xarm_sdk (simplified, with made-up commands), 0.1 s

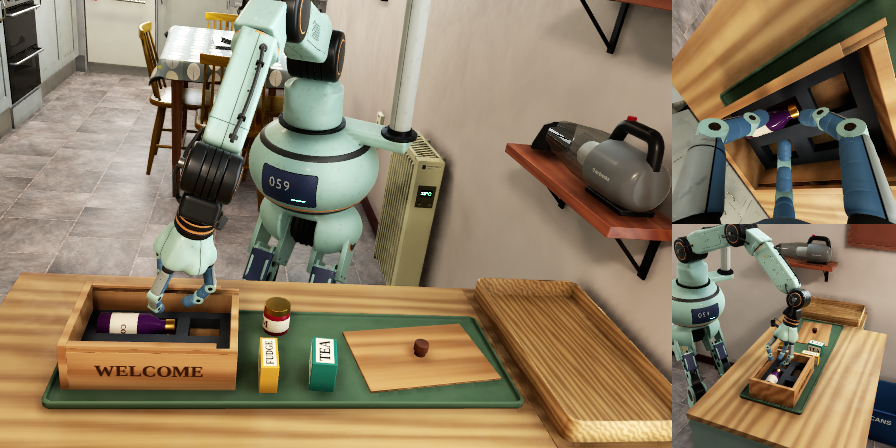R 594 40 818, -6 -31 -95, 49 82 -30, 40, tips 0 -28 146, 24 14 146, -24 14 146. Base. Camera 1280 524 1365, -86 -28 -43, -36 92 13
arm.set_servo_cartesian([593.5, 39.8, 818.3, -162.5, 5.8, 151.0])
arm.set_gripper_position(238)
arm.move_thumb(0.0, -28.2, 146.3)
arm.move_index(24.3, 13.5, 146.0)
arm.move_middle(-23.7, 14.1, 146.3)
base.move(0.0, 0.0, 0.0)

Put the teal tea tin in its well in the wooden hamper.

arm.set_servo_cartesian([591.3, 49.4, 820.3, -162.7, 5.4, 152.5])
arm.set_gripper_position(325)
arm.move_thumb(0.0, -41.1, 146.3)
arm.move_index(35.3, 20.5, 146.0)
arm.move_middle(-34.7, 20.1, 146.3)
base.move(-0.1, 0.0, 0.0)
